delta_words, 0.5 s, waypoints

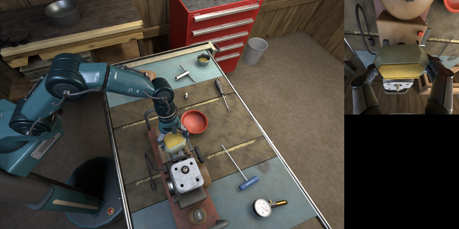R 5 616 251, 17 94 -30, 88 -1 48, 78, tips 0 -46 122, 10 46 123, -10 46 123. Camera 797, 0 86 52, 100 0 0

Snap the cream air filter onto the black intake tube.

R left 2 down 13 near 1 tipaway 0 close 15t500536495i500470497m500470497
